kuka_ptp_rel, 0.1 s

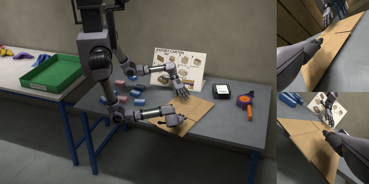R joints 6 7 92 53 -80 -70, 459 -171 796, 7 20 -98, 34 92 21, 29, tips 55 104 74, 30 143 97, 5 154 102, -20 144 98, -44 120 88. L joints 18 7 76 54 -80 -74, 519 183 797, 6 -20 -98, -33 92 -21, 29, tips 55 -104 74, 30 -143 97, 5 -153 102, -20 -145 98, -44 -122 85. Torso joints 510. Base. Camera 291 -1672 2043, -3 84 -54, 100 -1 -7

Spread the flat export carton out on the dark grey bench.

R: PTP_REL {A1 0.17, A2 -0.11, A3 -1.36, A4 0.08, A5 0.70, A6 -0.98}
R: GRIP(29.0)
L: PTP_REL {A1 0.32, A2 -0.04, A3 -1.63, A4 0.19, A5 0.74, A6 -1.10}
L: GRIP(29.8)
